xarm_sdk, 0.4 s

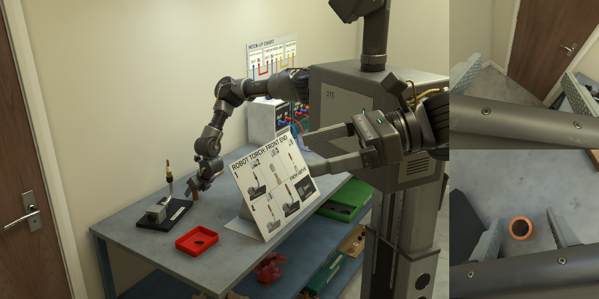R 388 -659 887, 24 -60 -76, -93 -37 0, 60. L 457 348 1438, 86 -45 -25, -46 -89 1, 110. Camera 794 858 1688, -32 -87 -37, -93 37 -6
right.set_servo_cartesian([388.1, -658.5, 886.5, 179.8, -40.3, -68.2])
right.set_gripper_position(466)
left.set_servo_cartesian([456.9, 348.3, 1438.0, 176.6, -75.4, -24.3])
left.set_gripper_position(850)

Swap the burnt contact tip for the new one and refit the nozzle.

right.set_servo_cartesian([388.9, -660.4, 884.2, 180.0, -40.2, -68.3])
right.set_gripper_position(157)
left.set_servo_cartesian([457.0, 348.3, 1438.0, 176.6, -75.4, -24.3])
